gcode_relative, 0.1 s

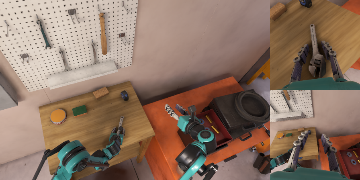R 616 -209 484, 64 58 -50, 53 -81 -25, 49. L 571 55 22, 69 17 -70, 24 -97 0, 48. Camera 97 -146 1313, 54 15 -83, 38 -92 8

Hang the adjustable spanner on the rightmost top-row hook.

T2 G91 G1 X0.0 Y0.0 Z0.0 A0.0 B0.0 C0.0 S8.4
